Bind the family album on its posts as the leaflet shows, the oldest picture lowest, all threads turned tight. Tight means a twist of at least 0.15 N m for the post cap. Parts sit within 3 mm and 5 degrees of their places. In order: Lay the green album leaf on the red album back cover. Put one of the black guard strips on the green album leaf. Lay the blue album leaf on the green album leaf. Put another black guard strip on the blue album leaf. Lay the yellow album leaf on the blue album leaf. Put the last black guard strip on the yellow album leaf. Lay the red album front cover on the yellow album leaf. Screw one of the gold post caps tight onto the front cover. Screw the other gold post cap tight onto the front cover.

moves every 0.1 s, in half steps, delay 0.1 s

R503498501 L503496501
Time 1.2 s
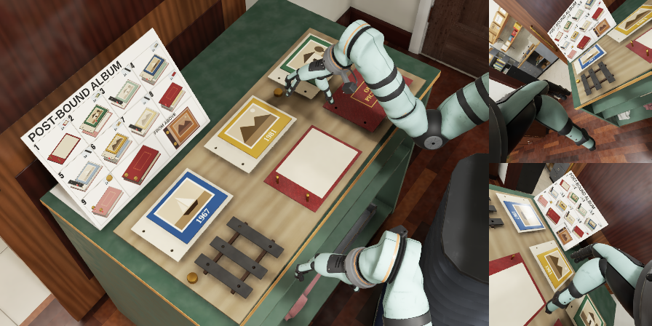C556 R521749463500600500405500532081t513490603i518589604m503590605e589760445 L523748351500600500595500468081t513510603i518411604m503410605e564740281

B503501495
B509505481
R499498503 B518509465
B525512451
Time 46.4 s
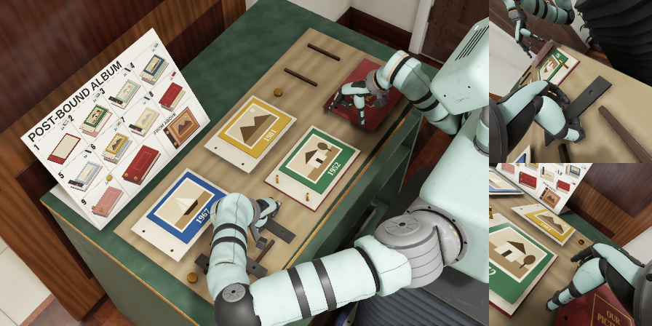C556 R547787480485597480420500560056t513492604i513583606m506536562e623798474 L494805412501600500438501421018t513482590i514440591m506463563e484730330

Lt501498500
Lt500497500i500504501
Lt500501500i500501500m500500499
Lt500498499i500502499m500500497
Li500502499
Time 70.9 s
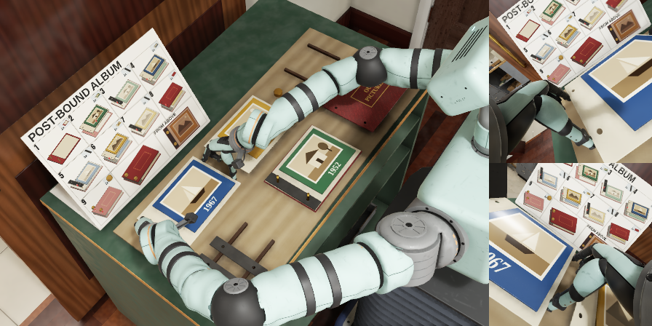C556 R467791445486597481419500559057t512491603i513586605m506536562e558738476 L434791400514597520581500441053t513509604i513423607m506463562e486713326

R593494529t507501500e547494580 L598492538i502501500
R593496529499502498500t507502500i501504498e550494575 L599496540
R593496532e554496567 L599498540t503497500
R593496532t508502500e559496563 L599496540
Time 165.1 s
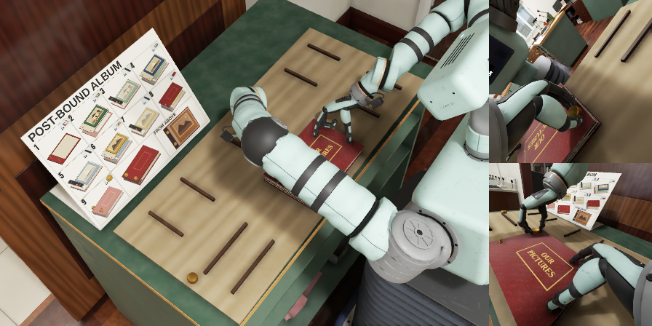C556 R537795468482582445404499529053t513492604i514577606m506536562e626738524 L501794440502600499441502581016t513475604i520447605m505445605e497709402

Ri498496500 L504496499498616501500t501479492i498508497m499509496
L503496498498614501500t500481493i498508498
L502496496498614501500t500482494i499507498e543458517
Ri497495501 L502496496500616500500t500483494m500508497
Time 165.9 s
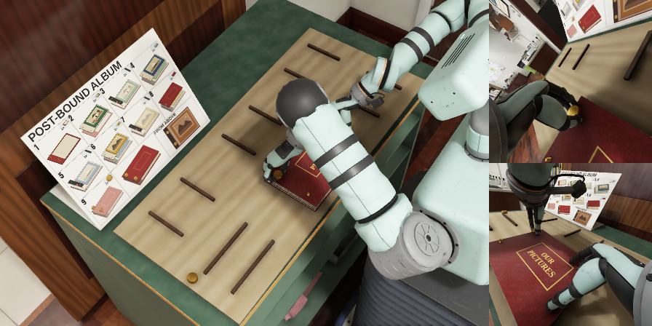C556 R537794468482582445404499529052t513492604i513577607m506536562e626739524 L502794440498600499586502551016t513475604i520447605m505445605e513693409

L499496496498504501500
Ri497497500 Lt499483494i499506498
hold
Lt499491498i499503499m500503499
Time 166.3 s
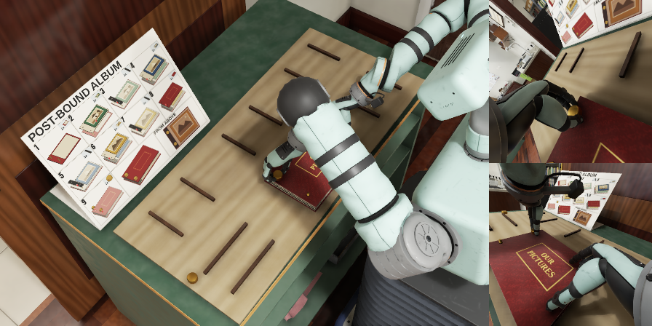C556 R537794468482582445404499529052t513492604i513577607m506536562e626739524 L502794440498600498588503547016t514475604i520446605m505445605e514692409

Ri497498500 Lt500501500i500500501m500501500
Li500499500m500499500
Ri497499499 Lt500501500i500498500m500498500
Lt500501500i500498500m500497500
Ri497499499 Lt499502500i500497500m500497500
Ri497499500 Lt499508499i500492500m500492500
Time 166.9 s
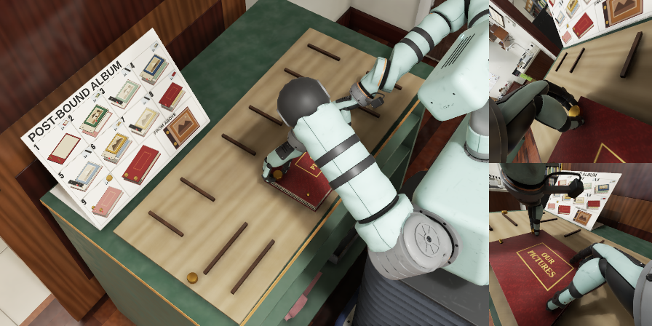C556 R537794468482582445404499529053t513492604i513578606m506536562e626739524 L502793440498600498588503547022t514478605i520444605m505443605e514691409

Lt498509499m500494500
Ri497498500 Lt499507500
Lt499502500
Li500499500
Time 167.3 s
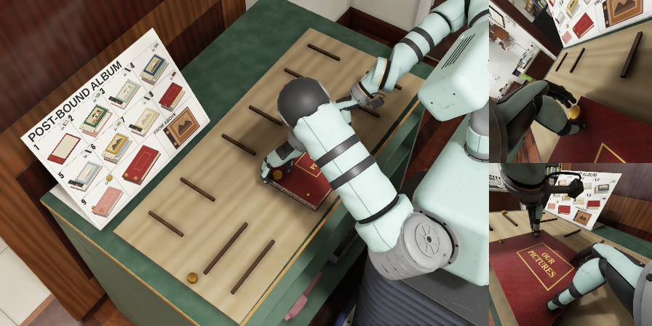C556 R537794468482582445404499529053t513492604i513578606m506536562e626739524 L502793440498600498588503547036t513486604i520437605m505436605e514691409

hold
Ri497497500
hold
L500496500502492499500
L500496500502476499500
Ri498496500 L500496497500450500500
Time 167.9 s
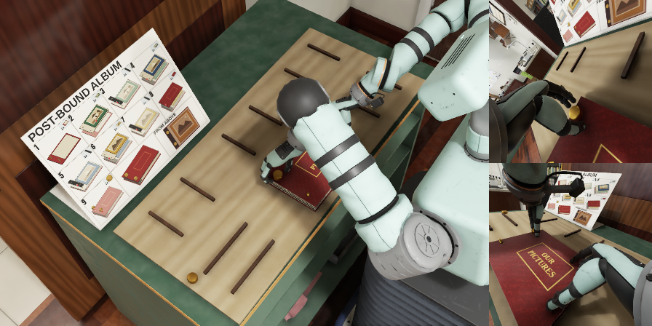C556 R537794468482582445404499529053t513492604i513578606m506536562e626739524 L502793440498600499586502551037t513486604i520436605m505436605e514692409

L499496498500420500500
L499498498500402500500
L499500498500398500500
Ri498495501 L499498498500398500500
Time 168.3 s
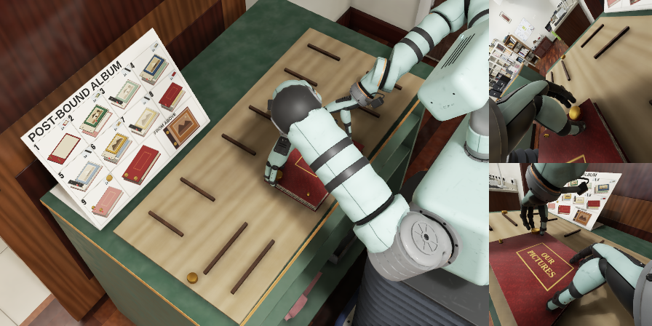C556 R537795468482582445404499529053t513492604i513578606m506536562e626739524 L502793440499600498539502592037t512486604i520436605m505436605e511698410

L500498497500396500500
L499498496500396500500
Ri497495500 L499498496500396500500
L499498496500396500500e455520459
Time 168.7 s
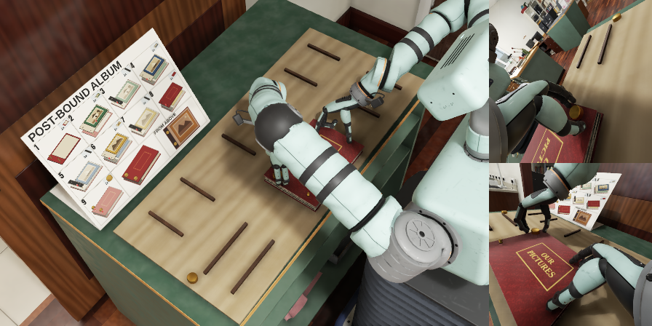C556 R537794468482582445404499529052t513492604i513577607m506536562e626739525 L502793440501600498461502592037t512486604i520436605m505436605e503706407

Ri497496500 L499498496502398499500
L500498497502398499500
L499498496502396499500
L499498496502396499500
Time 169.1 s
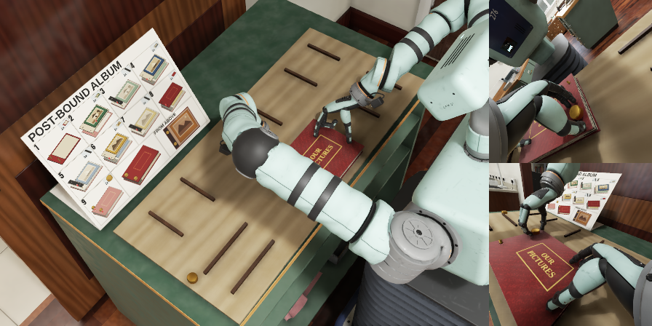C556 R537794468482582445404499529052t513492604i513577606m506536562e626738524 L501793440502600499407503536037t512486604i520436605m505436605e493709396

L502498496501396502500e469480421
Ri498497500 L503498498501396502500
L503496498503396500500
L502496499503396500500
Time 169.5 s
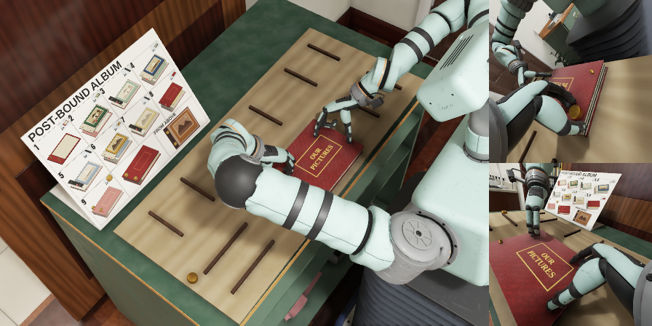C556 R537794468482582445404499529052t513492604i513577606m506536562e626739525 L501793440502600500409502458037t512486604i520436605m505436605e486705379

L503496498503396500500
L503496498503396500500
L504496499501396502500
L504496499501396502500
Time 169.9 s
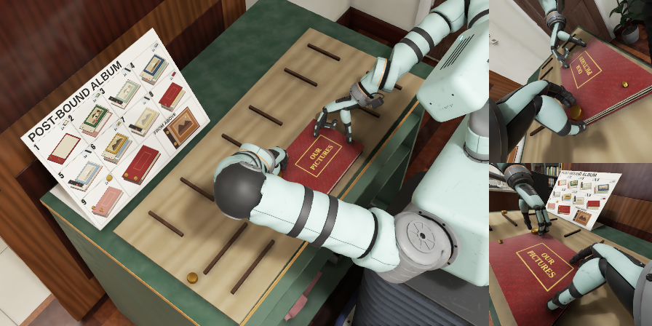C556 R537794468482582445404499529052t513492604i513577606m506536562e626739525 L501793440502600502468503405037t512486604i520436605m505436605e487697369

L502496499501396502500e519482534
L502498499500396503500e501510527
Ri498497500 L503502498498396504500e489538531
L505502494498420504500e493538533
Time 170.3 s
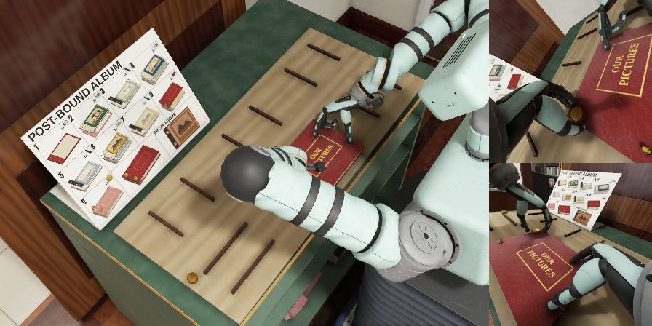C556 R537794468482582445404499529052t513492604i513577606m506536562e626738524 L501793441501600503547502412037t512486604i520436605m505436605e490693374

Ri498497500 L504498495498464504500
hold
hold
L503498498501502502500
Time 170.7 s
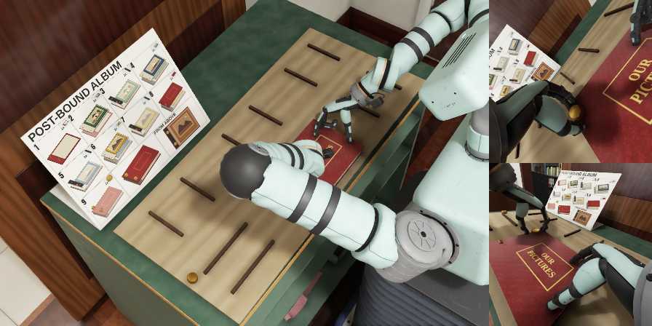C556 R537794468482582445404499529052t513492604i513577606m506536562e626738524 L502794440499600502568502427037t512486604i520436605m505436605e489697378

L502498499
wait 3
Ri498496500
hold
Lt500497500i500503500m500502500
Lt500492500i500508500m500508500
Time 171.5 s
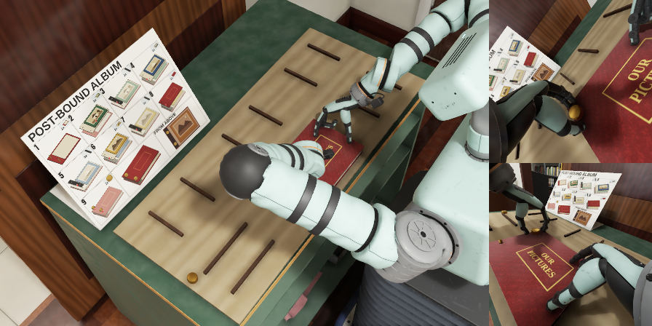C556 R537794468482582445404499529052t513492604i513577606m506536562e626738524 L502794440498600502568503426037t512485604i520436605m505436605e489698378

Ri498496501 Lt500496500i500503500m500502500
Lt501483496i499508498m500507498
Ri498495501 Lt500498500i500504500m500503500
Lt500501501m500504501
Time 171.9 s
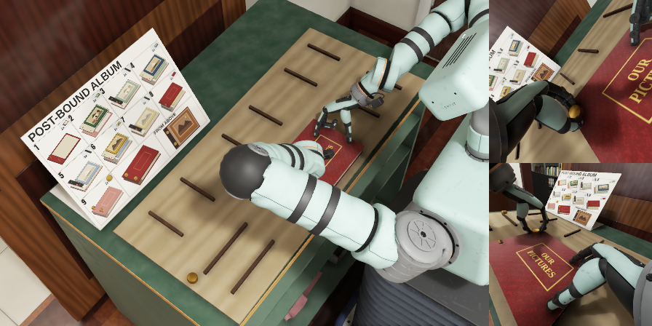C556 R537794468482582445404499529052t513492604i513577607m506536562e626738524 L502794440498600502568503426021t513476603i520443605m505442604e489698378

Ri498496500 Lt500505501i500497501m500503501
Ri498497500 Lt501493499i500503499m500502499
Ri498498500 Lt502478493i499510497m500508496
Lt504466484i498518493m500514492
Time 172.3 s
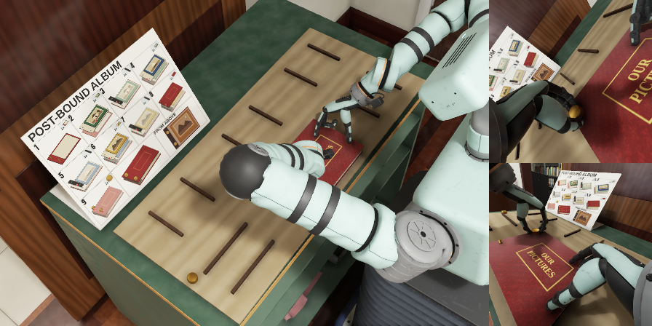C556 R537794468482582445404499529052t513492604i513577607m506536562e626738524 L502794440498600502568503426020t513477604i520444605m505445605e489698378

Ri498499500 Lt503471487i498515495m500513494
Lt503475489i498513495m499511495
Ri498499499 Lt503473488i497513495m499513495
Ri498500499 Lt503472487i497514495m499513494
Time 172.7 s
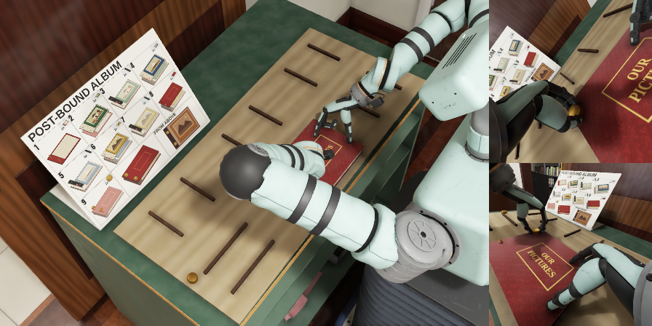C556 R537794468482582445404499529053t513492604i513578607m506536562e626738524 L502794440498600502568503426016t513474604i521446605m505446604e489698378

Lt503474488i497513495
Lt503477490i498512496m500510495
L502496499500504500500t502479492i498510497m500509496
L502496499500520500500t502481493
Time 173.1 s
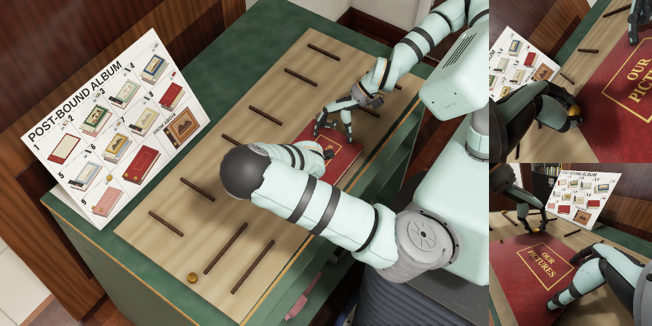C556 R537795468482582445404499529053t513492604i513578606m506536562e626738524 L502794440498600502567503426016t513475604i520446605m505446604e489698378

Ri498498500 L502496499500540500500t502482493i498509497m500508497
L499496498499572498500t502483494
Ri498497500 L499496498499600498500m500507497e493490452
L502496499502612499500t501482494m500508497
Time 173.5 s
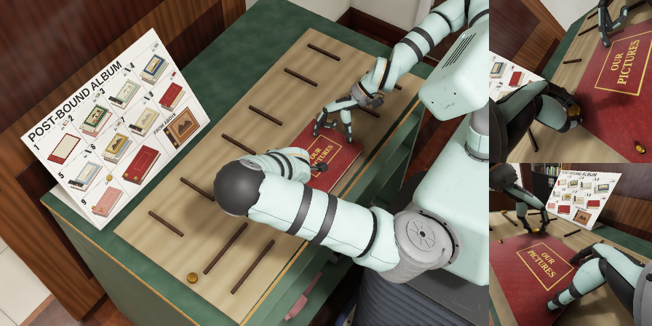C556 R537794468482582445404499529053t513492604i513578606m506536562e626738524 L502794440499600502531502405017t513475604i520446605m505446604e486698371

Ri498496501 L502496499502614499500t501480493i499510497
L500496500500614500500t502476491i499513496m500512496
Ri498496501 L500496500500614500500e508510549
L502496499500614500500i498513496e495538542
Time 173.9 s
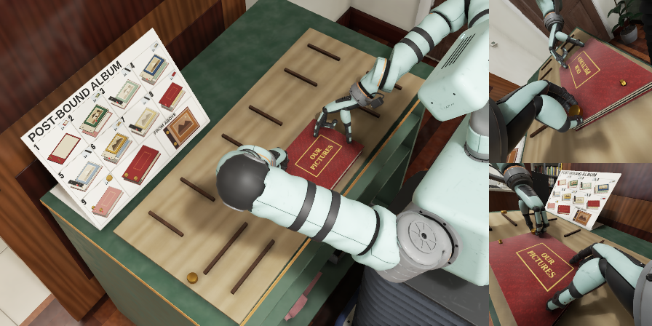C556 R537794468482582445404499530052t513492604i513577607m506536562e626738524 L502794440501600503447503415016t513475604i520446605m504447604e488695372

L502496499498614501500t501478492i498512497m500510496e492552545
Ri498497500 L499498498498614501500t501481493i498510497m501509496
Ri498498500 L499498498498614501500t500484495i498509497m501507497
L500496500498612501500t501488496i498508497m501506497
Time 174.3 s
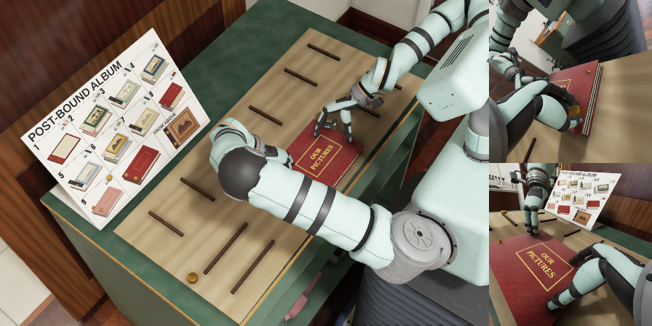C556 R537794468482582445404499529052t513492604i513577607m506536562e626739525 L502794440503600501401503487016t512474604i521446605m505446605e487704382

Ri497499499 L500498500498612501500t501490497i498507498m500506498
L500498500498612501500t502491497m500505498
Ri497499499 L502496499498612501500t502489497m500508497
Ri497499500 L502496499500614503500t502486496i499509498m500509497
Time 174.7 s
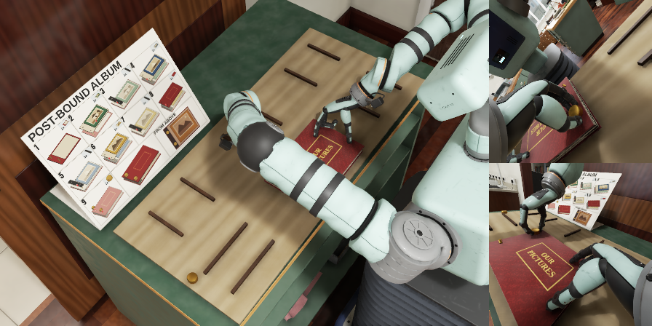C556 R537795468482582445404499529053t513492604i513578606m506536562e626739525 L502794440503600499426503567017t512475604i520446605m505445605e495709399

Ri497498500 L500496500501614502500t502482494i499510497m500510496
L500496497500612500500
Ri497497500 L500496497498612501500
L500496497500612503500t502484495i498508497m500507497
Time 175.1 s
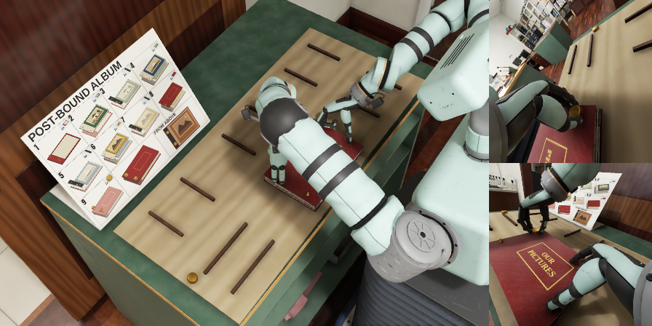C556 R537795468482582445404499529053t513492604i513578606m506536562e626739525 L502794440500600498503502600017t513476604i521447605m505446605e506705409

Ri497496500 L500496497501612502500
L500496497500612500500t502485496i498507498
L500496497500604500500m500506498
Ri498495501 L502496499500564500500
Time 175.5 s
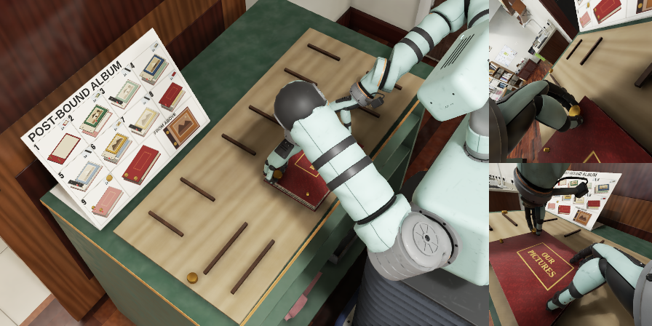C556 R537794468482582445404499529053t513492604i513578606m506536562e626739525 L502794440498600498578503562017t513476604i520447605m505446605e512695410

L502496499
Ri498494501 L502496499500502500500t500487496
Lt499488496i499507498m500506498
Ri498495500 Lt499489497m500505498
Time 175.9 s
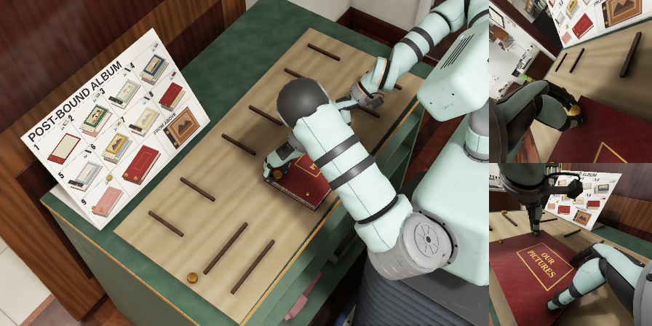C556 R536794468482582445404499529052t513492604i513577607m506536562e626739525 L502794440497600499589503546017t514476604i520446605m505446605e514692409

Ri498496500 Lt500494499i499503499m500503499
Ri498497500 L499496498t501500500i499500500m500501500
Lt500501500i500499500m500499500
Lt500501500i500498500m500498500
Lt500501500i500498500m500498500
Ri498497500 Lt500502500i500497500m500497500
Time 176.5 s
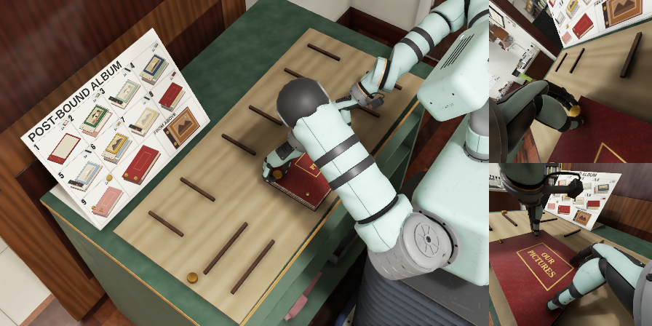C556 R537794468482582445404499529053t513492604i513578606m506536562e626739525 L502793440497600499589503546022t514478605i520443606m506444605e514692409

Lt500509500i500492500m500492500
Lt499507500
Ri497497500
hold
hold
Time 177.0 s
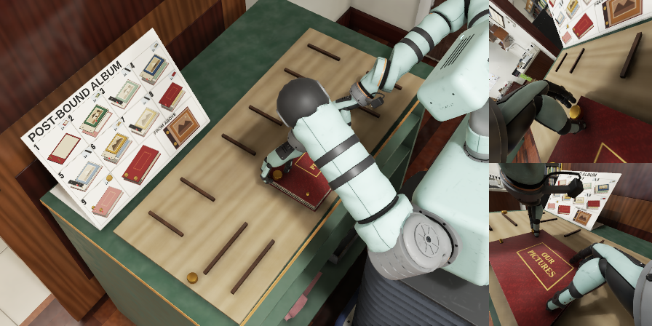C556 R537794468482582445404499529053t513492604i513578606m506536562e626739525 L502793440497600499589503546037t513485605i520436606m506436606e514691409

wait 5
L502498499500490500500
L502496499500476500500
L499494498502452499500
L498496497502420499500
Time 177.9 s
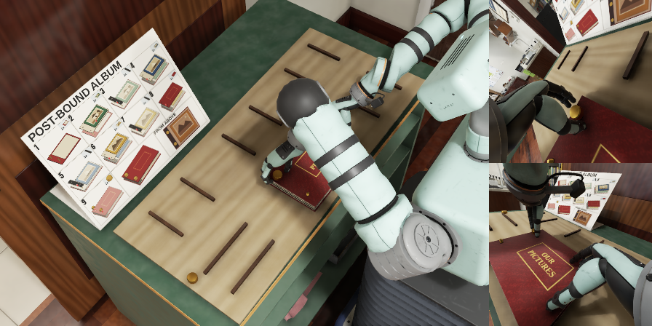C556 R537794468482582445404499529053t513492604i513578606m506536562e626739525 L502793440497600498584503554037t513485605i520436606m506436606e514692409

L499498498500402500500
L499498498500396500500
L499498498500396500500
L499498498500398500500
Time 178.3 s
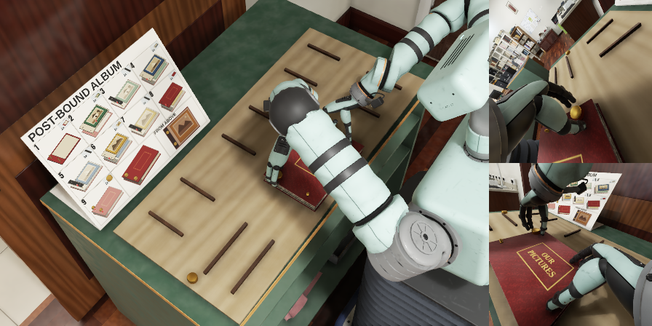C556 R537794468482582445404499529053t513492604i513578606m506536562e626739525 L502793440499600498530502595037t513485605i520436606m506436606e509700410

Ri498497500 L500498497500396500500
L499498496502396499500
L499500496502398499500e453522456
L499500496500398500500
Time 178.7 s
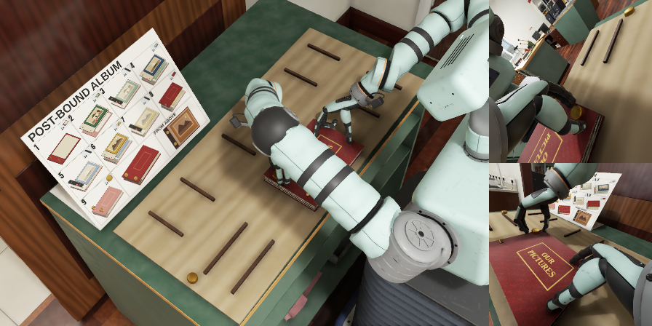C556 R537794468482582445404499529053t513492604i513578606m506536562e626739525 L502793440501600498452502587037t513485605i520436606m506436606e500708405

L499498496500396500500
L499498496502396499500e455498429
L499498496502396499500
L502498496503396500500
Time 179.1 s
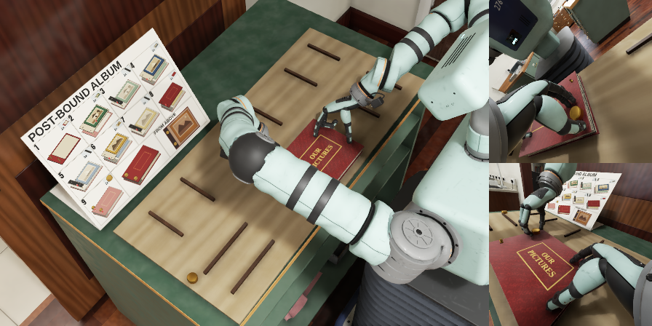C556 R537794468482582445404499529053t513492604i513578606m506536562e626738524 L501793440502600499404503526037t513485605i520436606m506436606e490709391

L502496496503396500500
Ri498496500 L502496496503396500500
L503498498503396500500
L503496498501396502500
